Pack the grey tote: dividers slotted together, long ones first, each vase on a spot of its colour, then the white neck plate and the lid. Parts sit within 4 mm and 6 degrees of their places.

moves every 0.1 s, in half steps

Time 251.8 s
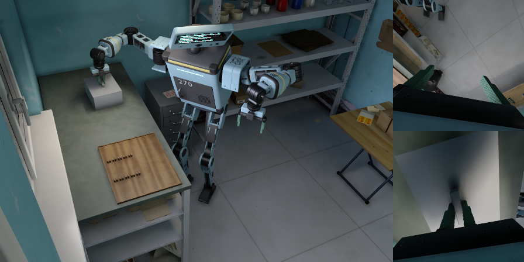C539 R353817745498600503588500547018e398759807 L576782593500600499590500457110e631730647

hold
R498508502500500500517
hold
hold
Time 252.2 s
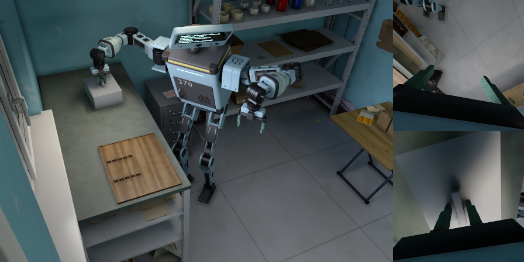C539 R353818745498600503588500547034e398759807 L576782593500600499590500457110e631730647

hold
R500502502
R500492502
R500478502
R502454502
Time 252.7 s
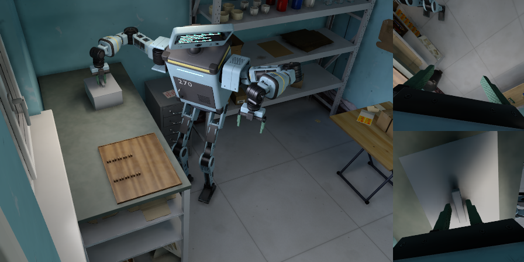C539 R353816745498600503588500547035e398758807 L576782593500600499590500457110e631730647

R508434502500500500520e504502504
R522420501e506504506
R538418500500500500534e510488508
R546426500e514468509
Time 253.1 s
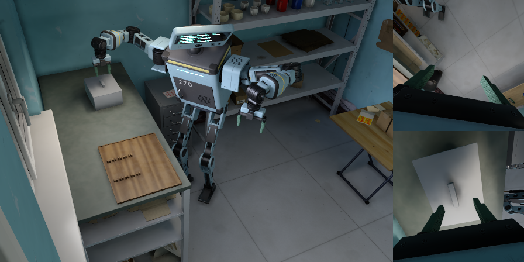C539 R359798745497600503588501547074e399758808 L576782593500600499590500457110e631730647

R548440500502500500512e516458509
R536460500e514464507
R522476501e510476504
R508490500
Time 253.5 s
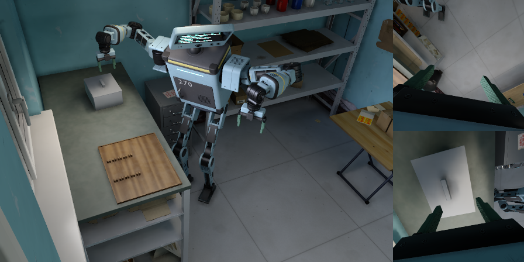C539 R366790745497600504588501547080e402750810 L576782593500600499590500457110e631730647

hold
hold
R500500500
hold
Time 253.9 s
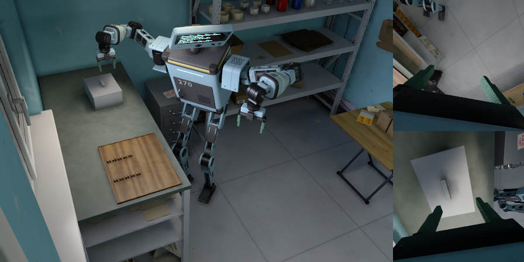C539 R365790746498600504588500547080e403750810 L576782593500600499590500457110e631730647

hold
hold
hold
hold
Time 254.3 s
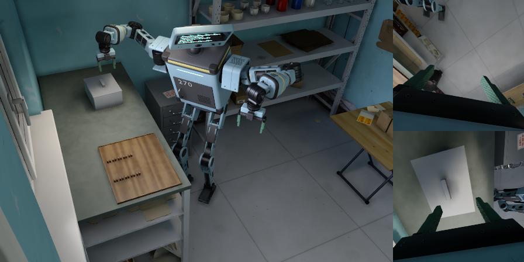C539 R365790745498600504588500547080e403750810 L576782593500600499590500457110e631730647

done
